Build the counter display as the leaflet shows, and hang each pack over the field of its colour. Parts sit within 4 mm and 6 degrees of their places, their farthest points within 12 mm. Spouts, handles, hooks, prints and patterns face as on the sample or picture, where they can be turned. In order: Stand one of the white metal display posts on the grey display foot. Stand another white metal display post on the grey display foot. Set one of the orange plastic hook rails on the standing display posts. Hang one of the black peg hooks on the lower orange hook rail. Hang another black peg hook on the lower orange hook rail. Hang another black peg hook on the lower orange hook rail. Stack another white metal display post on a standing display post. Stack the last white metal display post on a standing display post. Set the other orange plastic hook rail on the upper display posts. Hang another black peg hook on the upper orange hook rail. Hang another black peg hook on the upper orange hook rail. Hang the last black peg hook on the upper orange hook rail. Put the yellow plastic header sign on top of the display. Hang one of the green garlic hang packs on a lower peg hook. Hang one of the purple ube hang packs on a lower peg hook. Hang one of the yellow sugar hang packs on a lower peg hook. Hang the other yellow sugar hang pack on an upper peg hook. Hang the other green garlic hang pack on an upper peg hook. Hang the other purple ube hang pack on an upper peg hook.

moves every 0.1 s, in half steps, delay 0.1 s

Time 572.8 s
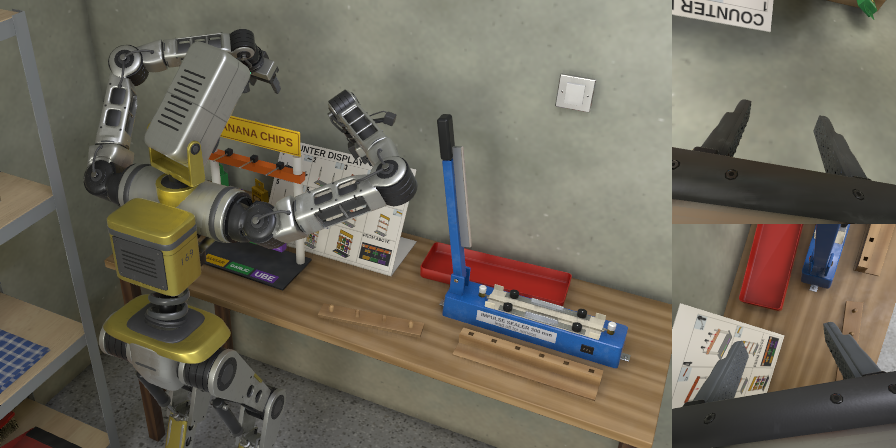C533 R528741673550587502505500400079e527707606 L446718754519578559411488544069e365686711

L494602553486514502500
L490606551485514504503
L485612539485514504500e486552533
L481616529485516504500
L477616515487516504500
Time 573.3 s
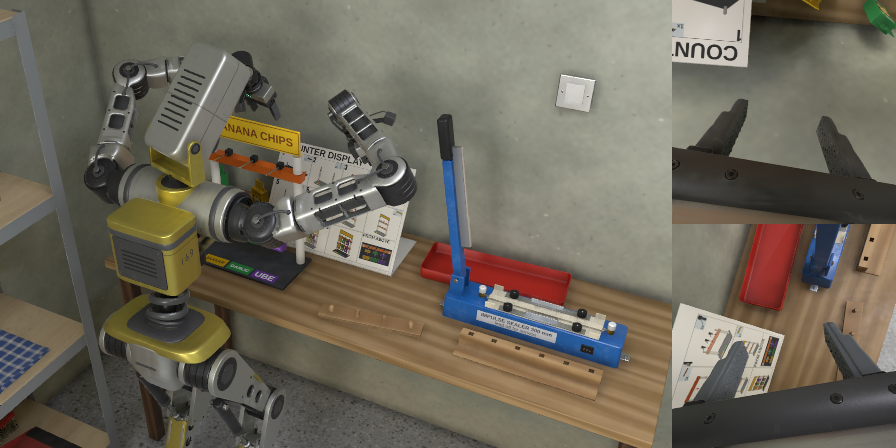C533 R528741673550587502505500400079e527707606 L444748767523586545418492557072e361702722

L473618505486514506504
L470618496486514506500
L470618494486514506500
L471612495487512504500e486550515
L473604496487512504503e492544512
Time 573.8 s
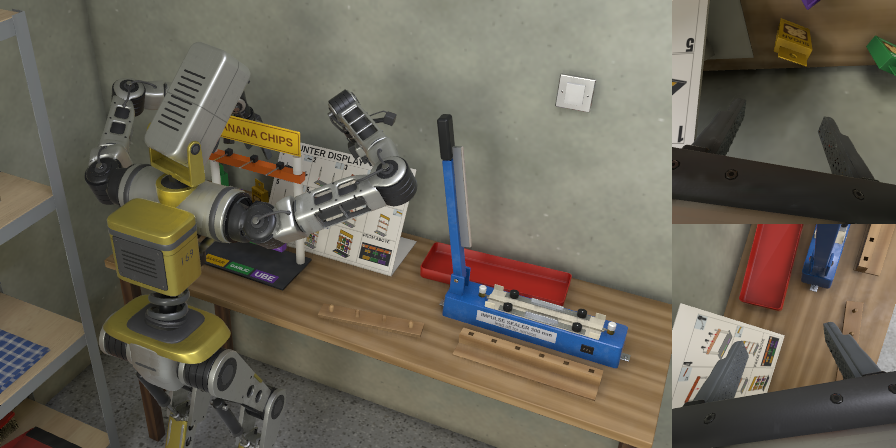C533 R528741673550587502505500400079e527707606 L436781767523593529428496569076e356717728

L478580496489510504500
L486554497495506502500
L494526499497502501500
hold
L500500500
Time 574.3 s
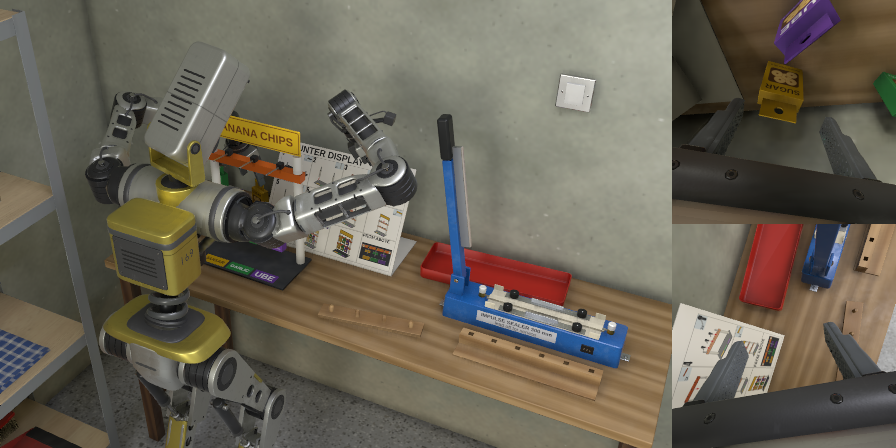C533 R528741673550587502505500400079e527706606 L432797767523595521432500573079e355723729

hold
hold
hold
L501500498
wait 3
L505518503500502500500
L511540505
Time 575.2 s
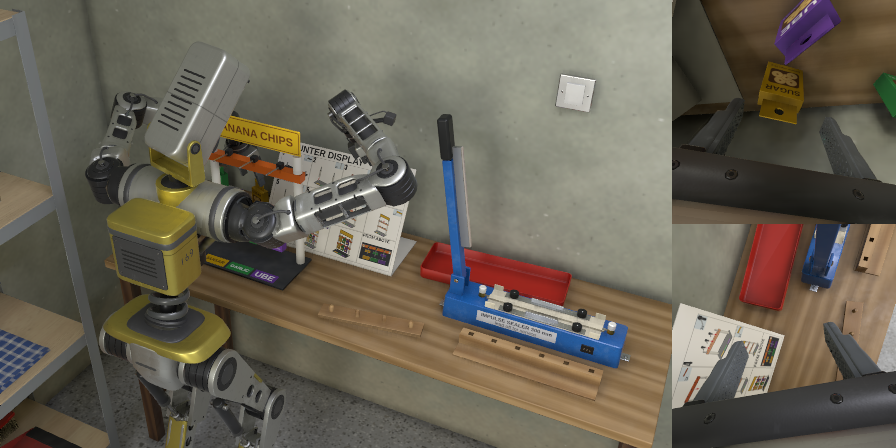C533 R528741673550587502505500400079e527706606 L432797766522595521432500573079e356723729

L515558510
L517564511500502500497
L515556510
L510542507500500500497
L508532506
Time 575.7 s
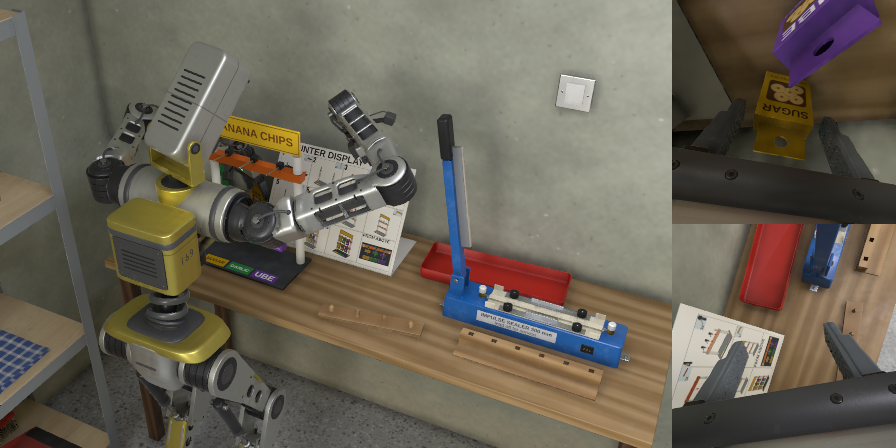C533 R528741673550587502505500400079e527706606 L436813769523595521433500574073e363734730

L505526507500500500497
L504514504
L502504501500500500497
hold
L500500500500500500497
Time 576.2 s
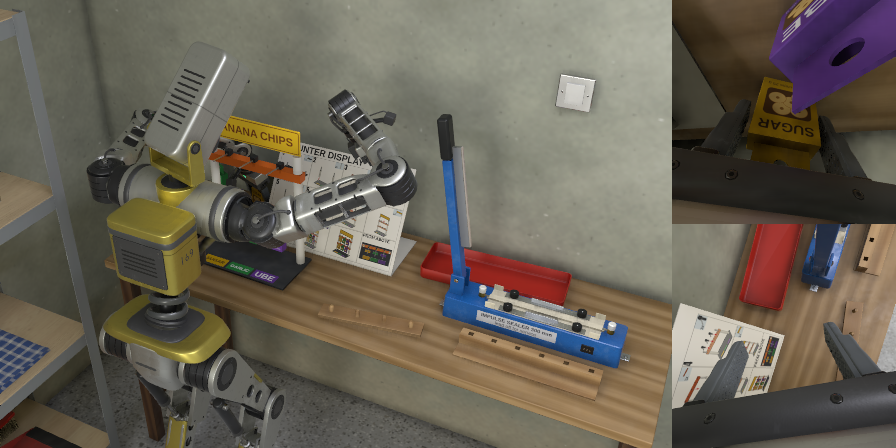C533 R528741673550587502505500400079e527706606 L437817770523595520433500574067e365736730

hold
L500500500500500500497
hold
L500500500500500500497
hold
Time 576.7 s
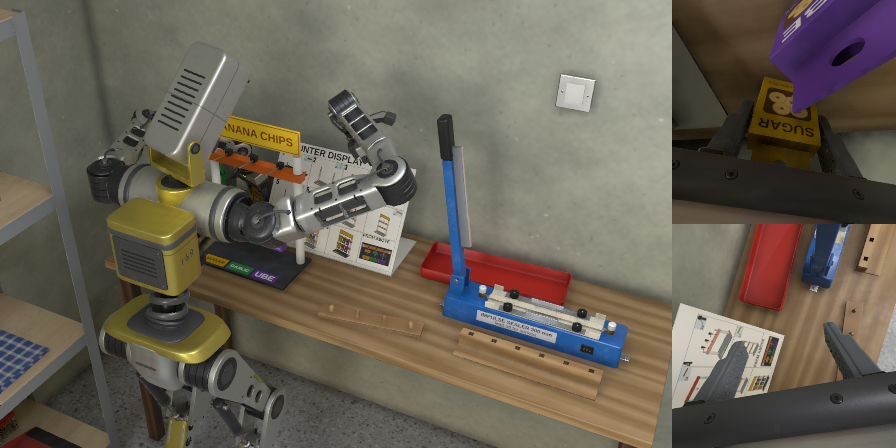C533 R528741673550587502505500400079e527706606 L437817770523595520433500574058e365736730

L500500500500500500497
hold
L500500500500500500497
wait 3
L500500500500500500497
Le487520500
Re500500500 Le482540500
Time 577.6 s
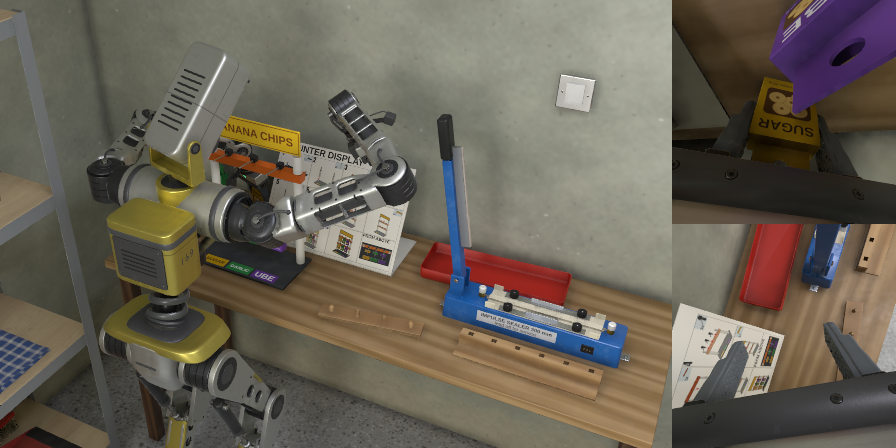C533 R528741673550587502505500400079e527706606 L437817770523595520433500574055e365736730

Le474560498
Le482550496
Le487540494
Le490540493
Le494548490
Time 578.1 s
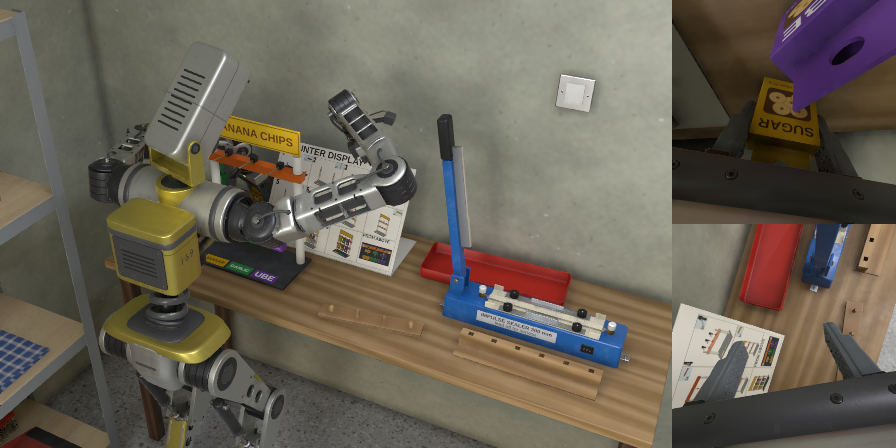C533 R528741673550587502505500400079e527707606 L437817770523595520433500574055e361750729

Le495546488
Le499542488
Le500542487
Le504544484
Le506542483
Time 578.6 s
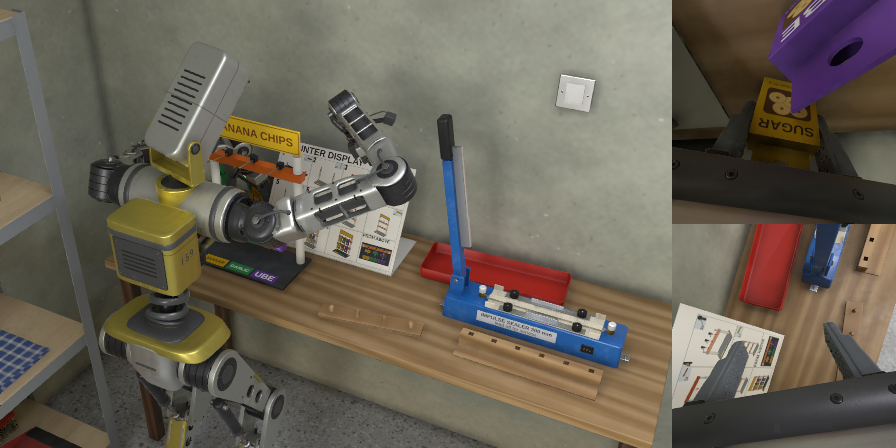C533 R528741673550587502505500400079e527707606 L437817770523595520433500574055e360760726

hold
L500500500
hold
hold
L500476500e497498501
L496450498499498497500
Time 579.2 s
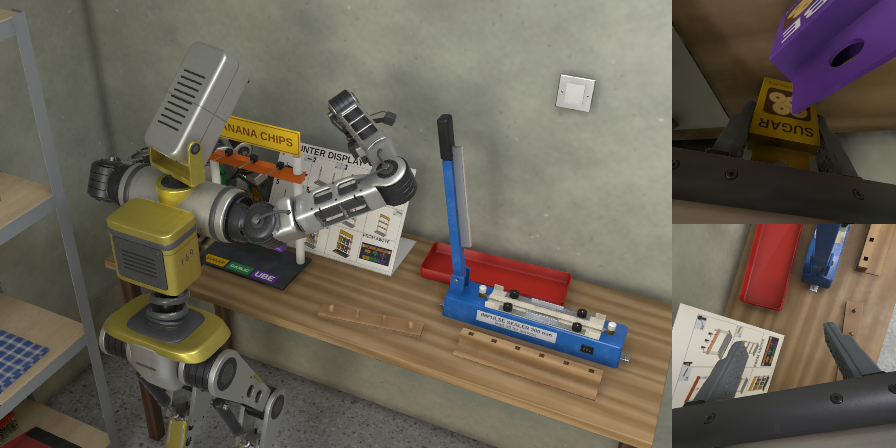C533 R528741673550587502505500400079e527707606 L437815770522595520433500574055e361765724

L486426488492496494500
L470408479482494487500
L459398471473492482500
L453394465470490480500
L451392464469488478500
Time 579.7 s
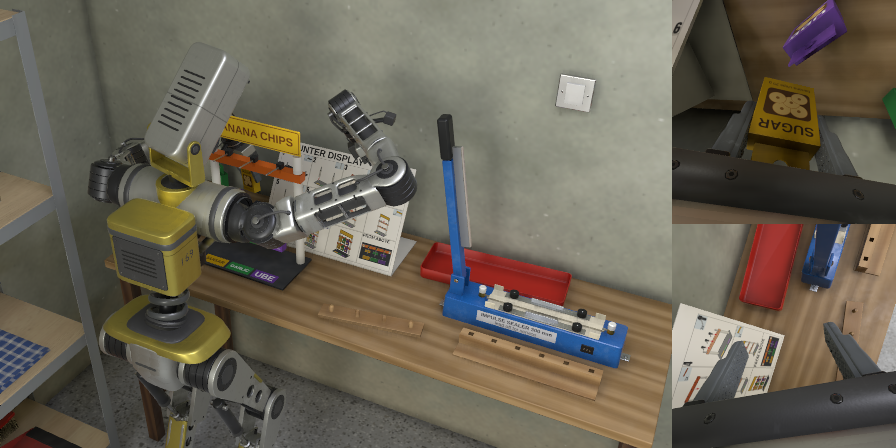C533 R528741673550587502505500400079e527707606 L428790764534594506430521568055e349758726

L449392463469488478500
L449390463469490478500
L450390462467490477500
L451390460467488477500
L451392460470486480500
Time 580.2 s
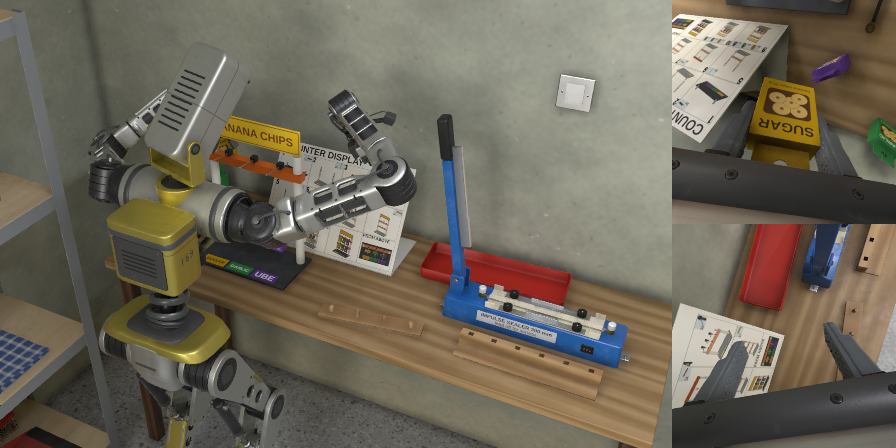C533 R528741673550587502505500400079e527707606 L414760753554583484431554549055e335752724

L452392458475474488500
L452394458481462493500
L451398455484458496500
L450400453483456498500
L450402453483454498500
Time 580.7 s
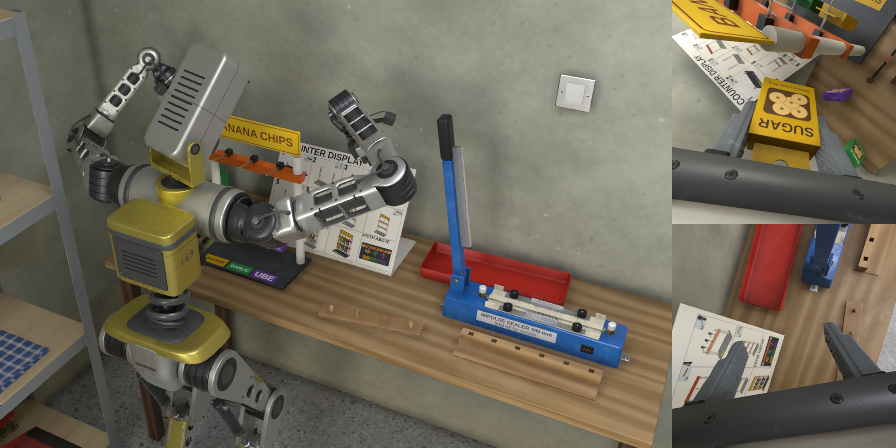C533 R528741673550587502505500400079e527707606 L402734743564576489426565517055e325744721

L452412449485456499500
L459456439489468508500
L469508433497486519500e465480476
L484562438505508525500e465496476
L499598444510524529500e478514480
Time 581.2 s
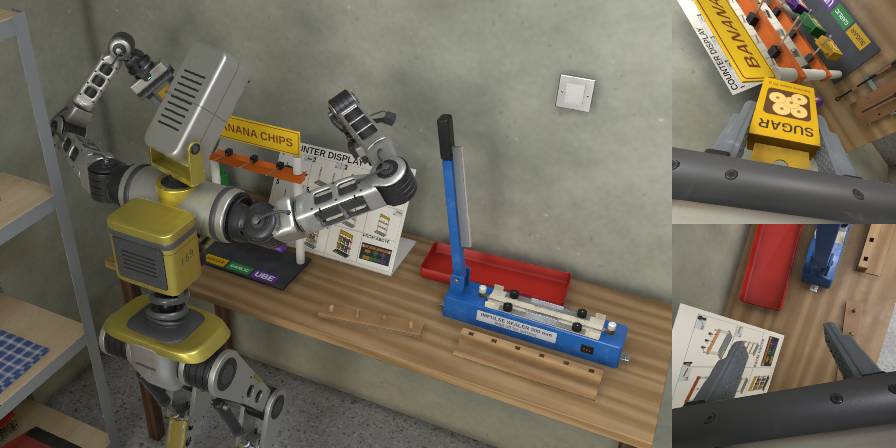C533 R528741673550587502505500400079e527706606 L391726725557582501418557494055e313735715

L516610445513530531500
L528604444517530533500
L540588442524530532500e553504537
Re501500498 L551570443533530532500e577472547
L560554443538528532500e606444553
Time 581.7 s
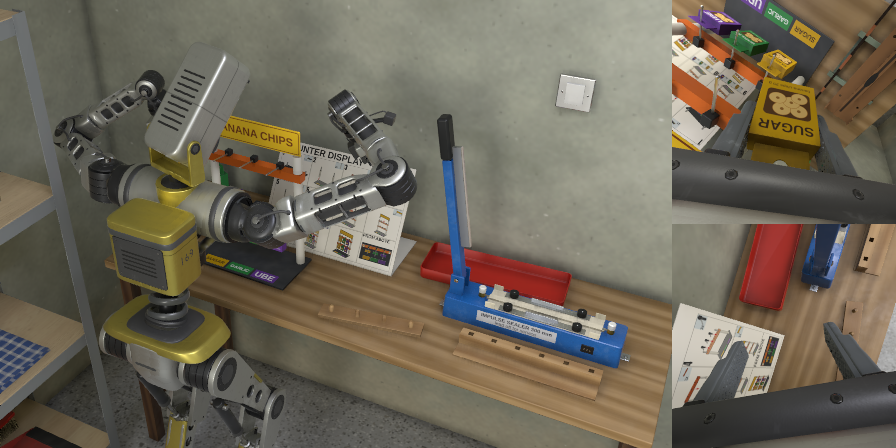C533 R528741673550587502505500400079e527707606 L399752709529595509407526528055e323736721

L563542444535526529500e623430545
L553530457527520522500e607430527
L535520470517514515500e578446510
L516510486508508506500e539476502
L506502496502502501500e512492499
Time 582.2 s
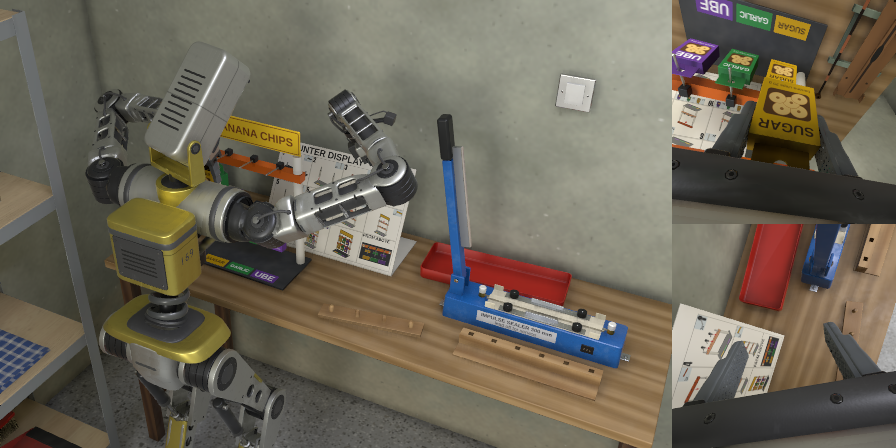C533 R528741673550587502505500400079e527706606 L411760699514595527411500546055e348721728

hold
hold
L507506513e492498498
L514514525e490496497
L515510528e492496498
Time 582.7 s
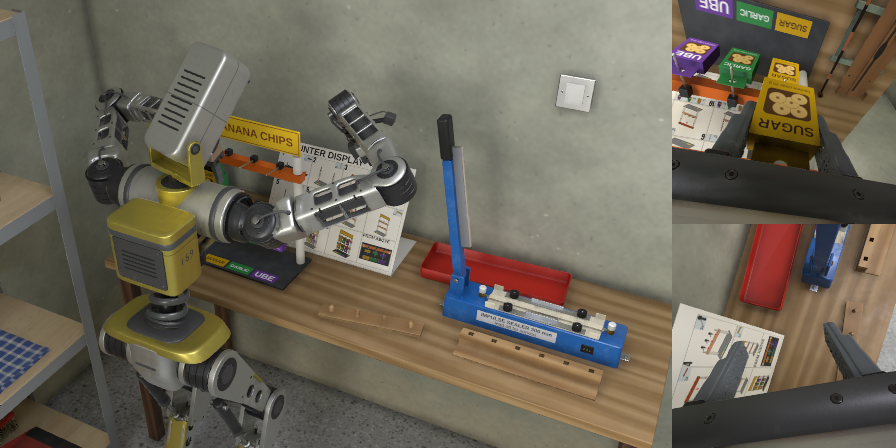C533 R528741673550587502505500400079e527707606 L413761701514595527411500546055e347720727

L513504527
L513502524500500500500
L513502524
L513504527
L513506527
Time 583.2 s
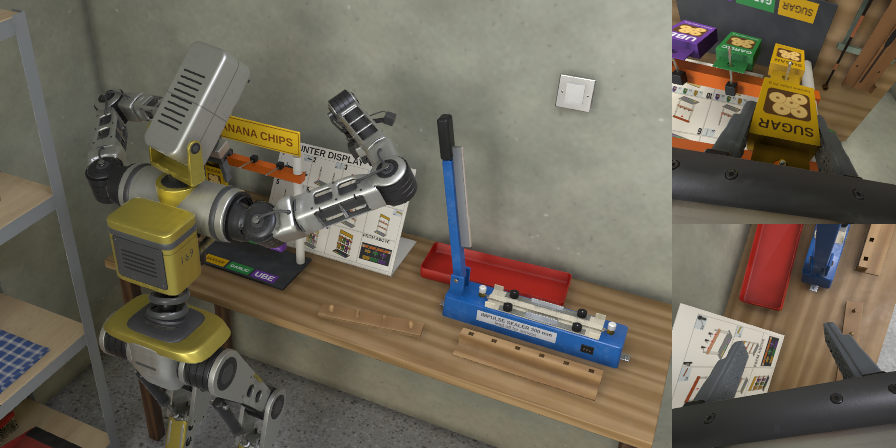C533 R528741673550587502505500400079e528706606 L416762708514595527411500546055e347721728

L512508521
L507510513
L504508506
L501502503
hold
